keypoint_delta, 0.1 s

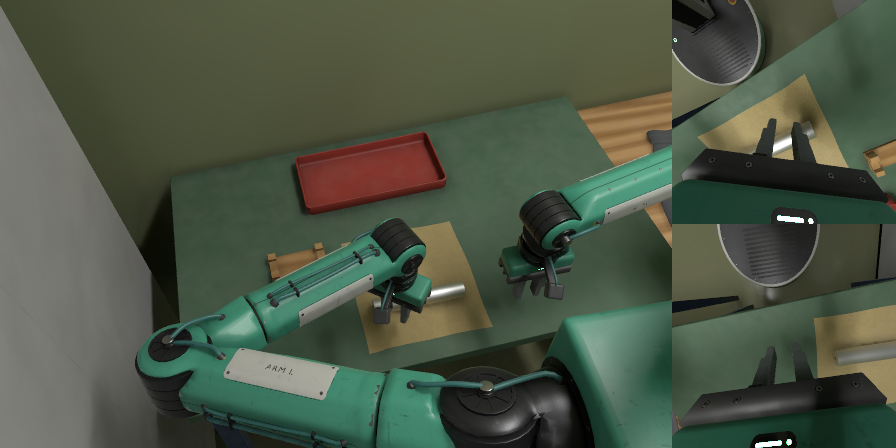R 283 974 577, 1 100 -1, -98 1 -19, 23. L 46 993 551, 1 100 0, -88 1 48, 23. Base. Camera 1050, -5 79 61, 100 7 0

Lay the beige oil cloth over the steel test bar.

R472508486500501501500501501 L487502484498499490505499510 B500500500
